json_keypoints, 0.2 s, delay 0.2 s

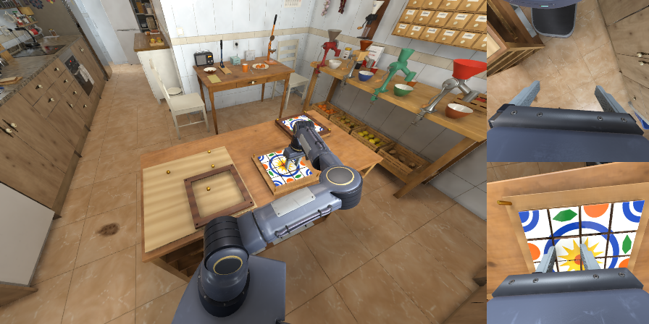R -148 -670 47, 0 0 -100, 84 54 0, 48. L 404 183 324, 0 0 -100, 0 100 0, 110. Base. Head -79 47. Camera -15 -80 666, 13 -67 -73, -98 -20 0
{"right": {"points": [-148.5, -670.5, 167.1, -176.9, -688.9, 47.1, -119.9, -652.1, 47.1]}, "left": {"points": [404.4, 183.1, 443.9, 404.3, 248.2, 323.9, 404.3, 118.2, 323.8]}, "base": [0.0, 0.0, 0.000], "head": [-1.373, 0.820]}

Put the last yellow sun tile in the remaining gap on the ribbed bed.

{"right": {"points": [-148.6, -670.0, 167.1, -183.4, -692.8, 47.2, -113.8, -647.8, 47.1]}, "left": {"points": [404.5, 183.4, 443.8, 404.4, 248.4, 323.8, 404.4, 118.4, 323.8]}, "base": [-0.1, 0.0, 0.000]}
